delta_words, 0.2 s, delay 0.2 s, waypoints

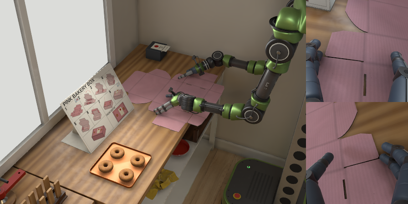R 203 1382 2078, -69 64 34, 57 19 80, 89, tips 0 -54 145, 12 53 147, -12 51 146. L 58 1388 1792, -73 57 39, 43 -7 90, 126, tips 0 75 145, 12 -74 147, -12 -74 147. Base. Camera 1414, 0 61 79, 100 0 0

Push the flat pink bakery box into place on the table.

R right 41 down 7 near 29 tipnear 2 tipright 1 open 2t500500500i500500500m500506500 L right 43 down 4 near 29 tipaway 1 ccw 1 tipright 1m500501500 B500501500
